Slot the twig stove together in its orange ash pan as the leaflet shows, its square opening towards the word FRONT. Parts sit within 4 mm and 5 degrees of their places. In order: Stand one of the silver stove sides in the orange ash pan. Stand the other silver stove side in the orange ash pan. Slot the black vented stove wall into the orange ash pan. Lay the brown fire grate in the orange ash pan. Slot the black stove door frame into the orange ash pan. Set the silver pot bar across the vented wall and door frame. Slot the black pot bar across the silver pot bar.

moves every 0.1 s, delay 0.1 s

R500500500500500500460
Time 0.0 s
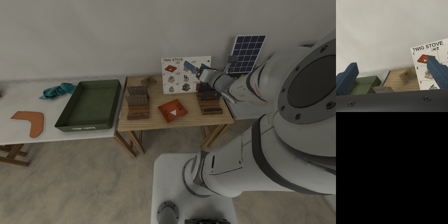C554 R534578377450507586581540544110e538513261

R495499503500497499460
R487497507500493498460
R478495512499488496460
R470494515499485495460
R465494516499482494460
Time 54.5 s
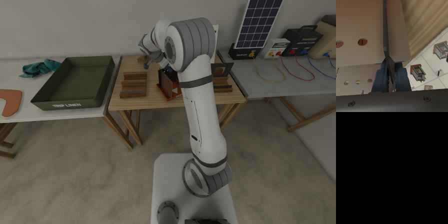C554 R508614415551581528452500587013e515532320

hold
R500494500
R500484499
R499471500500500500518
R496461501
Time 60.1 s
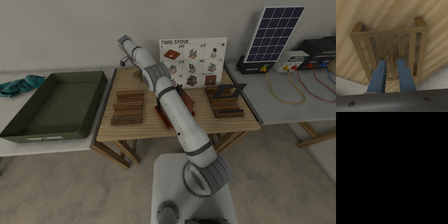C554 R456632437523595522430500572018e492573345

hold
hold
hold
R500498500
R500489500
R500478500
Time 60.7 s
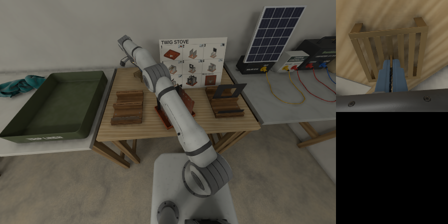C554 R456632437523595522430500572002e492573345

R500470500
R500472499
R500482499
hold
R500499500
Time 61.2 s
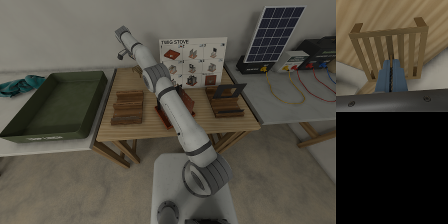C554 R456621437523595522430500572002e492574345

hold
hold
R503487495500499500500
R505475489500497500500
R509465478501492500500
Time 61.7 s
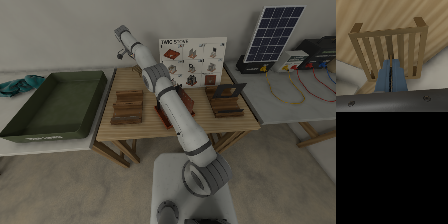C554 R456620436523595522430501571002e492573345

R512468470500487500500
R516469462500484500500
R519472457500482500500
R521475453500480500500
R522478451499479500500
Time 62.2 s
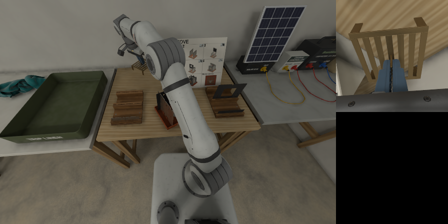C554 R463605421517595527416500554002e503542327

R523481452499479499500
R524483452499480499500
R525484451499480500500
R526485451499480500500
R527488451500480500500
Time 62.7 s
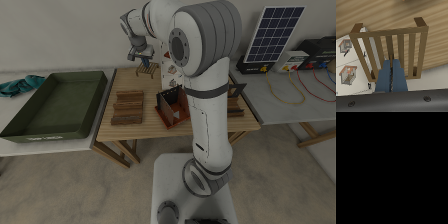C554 R474595397506595531402500521002e519521301

R527489452500480499500
R529491452500479499500
R530492453499479499500
R533495453499480500500
R534497455499480500500
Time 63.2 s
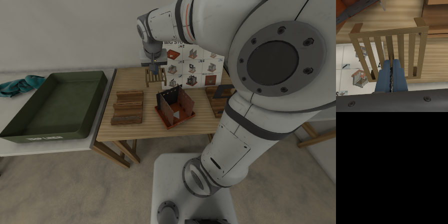C554 R488590373495595531401500484002e536513275

R537501457500480499500
R540505460500482499500
R539508468500486499500
R533509479500492499500
R521507490
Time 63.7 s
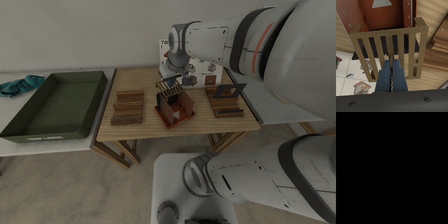C554 R507592352485595528411499454002e546514250

hold
R502500499499500500500
hold
hold
R501504501
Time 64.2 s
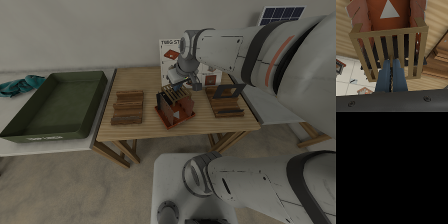C554 R512594349485595527412500452002e546515246

R501509502
R501514502
R500516501
R500520500
R500524500
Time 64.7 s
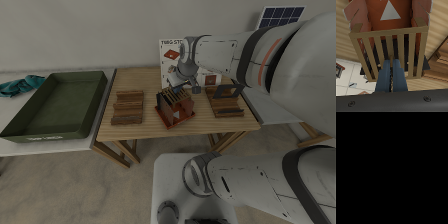C554 R513599350485595527412500452002e545514248

R500529500
R499531501
R499533501
R500533500
R500532500
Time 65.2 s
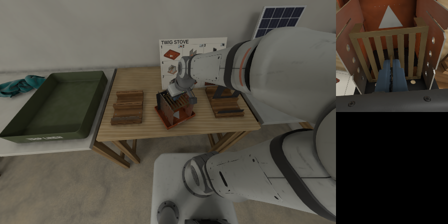C554 R512613350485595527412500452002e543513255

R500530500
R499527500
R500522500
R500517500
R500512500
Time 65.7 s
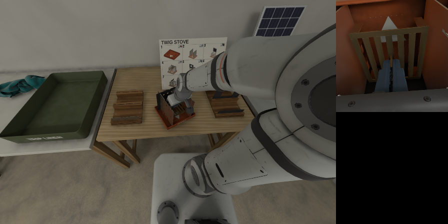C554 R512629350485595527412500452002e540512267

R500506500
hold
hold
R500502500500500500514
hold
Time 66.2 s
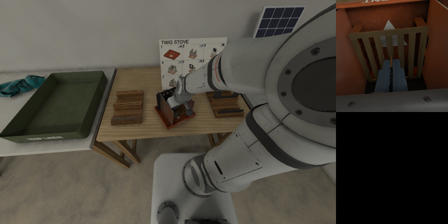C554 R512631350485595527412500452002e540512268

hold
hold
R500497500
R500488500
R500476500500500500518
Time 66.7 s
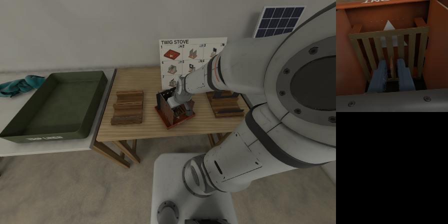C554 R512631350485595527412500452016e540512268

R501461499501499499500
R503451500502497497500
R507446500505493494500
R511447501506489490500
R515450501506487487500
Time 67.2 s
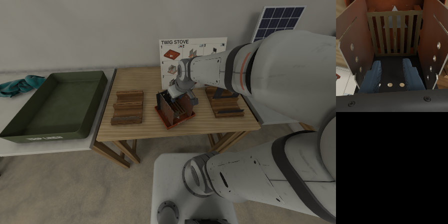C554 R514609350488594531416507446034e544513253

R519453502506487486500
R524456502505488485500
R529459502503488484500
R532463503501488484500
R536467503500488484500
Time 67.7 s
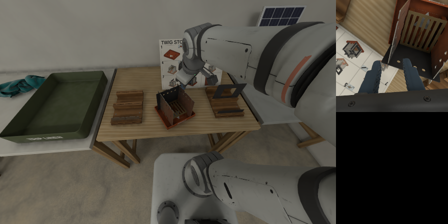C554 R526587351504593537435531431034e547516241

R540471504499489483500
R542476504497489483500
R544482506495489483500
R546488506494489483500
R546494508493490484500
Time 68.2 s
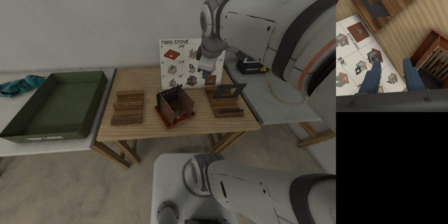C554 R546574354522591536461542418034e544516240

R546500509491490485500
R544507510489491485500
R542512511488491486500
R539518512487491487500
R536521513486491488500
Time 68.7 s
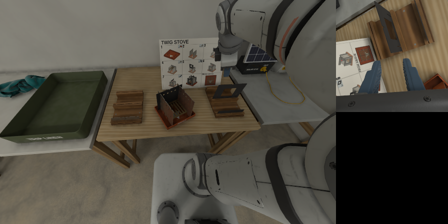C554 R568576358539589525486533407034e539514249

R531526514485491490500
R527529515485491491500
R524534516484492492500
R520537517485493494500
R515535516489495496500
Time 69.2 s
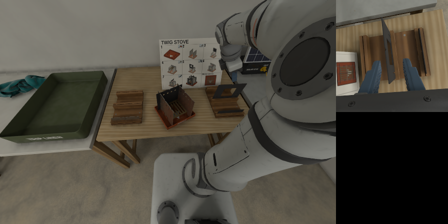C554 R583590365550586508504507400034e541512269

R510528513495497498500
R504515507498499499500
hold
hold
hold
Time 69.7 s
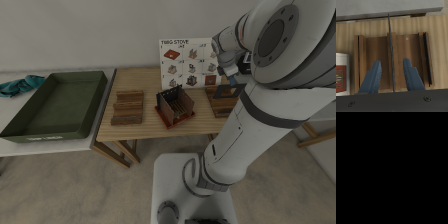C554 R586600370552585503508499400034e543514283

hold
R506511501
R513521502500500500484
R516527502
R515524502
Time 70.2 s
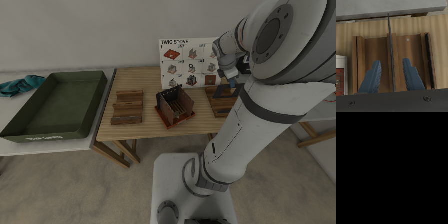C554 R589605370552585503508499400033e543514285

R511519500
R509514501
R505508500
hold
hold
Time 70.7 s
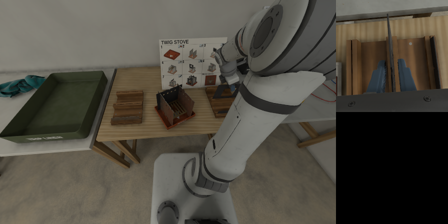C554 R594613370552585503508499400018e546515290

R499499500501500500482
hold
hold
hold
hold
